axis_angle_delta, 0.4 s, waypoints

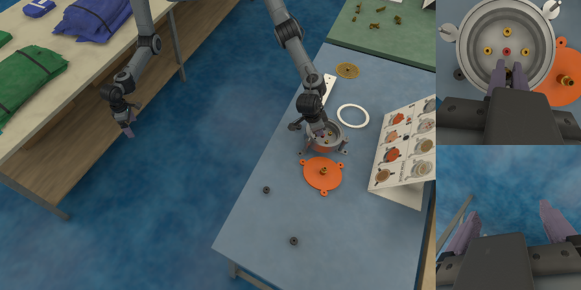R 483 -325 30, 8 11 -99, -99 -9 -9, 94. L 604 496 100, -5 42 -90, 99 12 0, 13. Base. Camera 1257 115 1041, -54 -3 -84, 2 100 -5

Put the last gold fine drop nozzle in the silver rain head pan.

right position: 0.0 0.0 0.0
left position: 0.0 0.0 -1.6; gripper: 0.0
base: 0.0 0.0 0.0
